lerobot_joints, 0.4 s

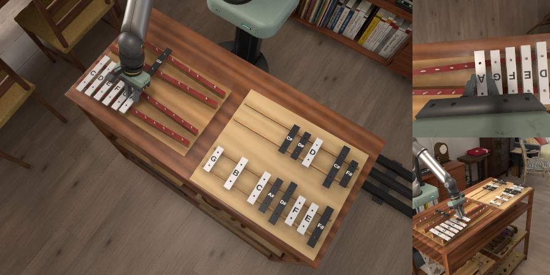R joints 18 36 21 99 -23 28 14, 650 -20 933, 34 1 -94, 3 -100 0, 22. Torso joints 521. Base. Camera 900 503 1942, -26 -21 -94, -59 81 -2
{"j1.pos": 18.4, "j2.pos": 36.3, "j3.pos": 21.5, "j4.pos": 98.9, "j5.pos": -23.0, "j6.pos": 28.2, "j7.pos": 13.7, "grip.pos": 20, "t1.pos": 521.0, "forward.pos": 0.0, "left.pos": 0.0, "turn_left.pos": 0.0}

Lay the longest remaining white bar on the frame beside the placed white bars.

{"j1.pos": 18.4, "j2.pos": 36.5, "j3.pos": 21.3, "j4.pos": 99.3, "j5.pos": -23.1, "j6.pos": 27.7, "j7.pos": 13.6, "grip.pos": 12, "t1.pos": 521.0, "forward.pos": 0.0, "left.pos": 0.0, "turn_left.pos": 0.0}
